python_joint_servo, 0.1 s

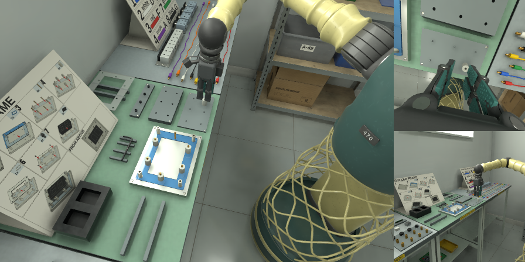R joints 125 78 55 129 95 85 -96, 538 -390 944, 0 1 -100, -58 -81 -1, 31. Torso joints 605. Base. Camera 843 234 1568, -26 -57 -77, -94 34 6
arm.servo_j([2.182, 1.364, 0.956, 2.252, 1.655, 1.481, -1.673])
arm.gripper.move(0.031)
torso.move(0.605)
base.move(0.000, 0.000, 0.000)

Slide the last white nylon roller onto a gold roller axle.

arm.servo_j([2.174, 1.396, 0.938, 2.258, 1.624, 1.486, -1.737])
